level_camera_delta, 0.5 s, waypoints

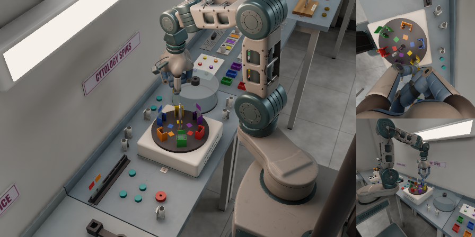R -15 844 1014, 0 100 0, -10 0 100, 0, tips 0 -8 156, -23 0 96, 0 8 156, 16 0 128. Base. Camera 1055, -1 69 72, 100 1 0

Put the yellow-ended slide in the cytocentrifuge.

R507508508501504499500t500504498i499500501m500492496r503500497 B500500500
